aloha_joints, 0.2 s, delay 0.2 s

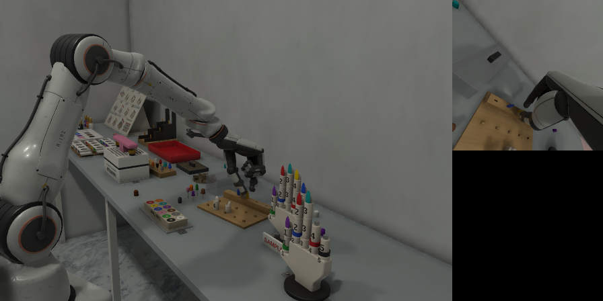R joints 4 21 98 -60 40 41, 719 -147 68, -5 -27 -96, 90 -43 7, 2, tips 21 50 177, 22 84 178, 9 62 106, -14 57 94, -30 55 85. Torso joints 353. Base. Camera -328 -705 508, 82 50 -26, 53 -85 2
[0.074, 0.367, 1.707, -1.041, 0.706, 0.714, 0.01, 0.021, 0.050, 0.177, 0.022, 0.084, 0.178, 0.009, 0.062, 0.106, -0.014, 0.057, 0.094, -0.030, 0.055, 0.085, 0.353, 0.000, 0.000, 0.000]

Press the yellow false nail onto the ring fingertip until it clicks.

[0.075, 0.373, 1.717, -1.055, 0.691, 0.739, 0.02, 0.021, 0.050, 0.177, 0.022, 0.084, 0.178, 0.009, 0.062, 0.105, -0.015, 0.057, 0.094, -0.030, 0.055, 0.085, 0.354, 0.000, 0.000, 0.000]
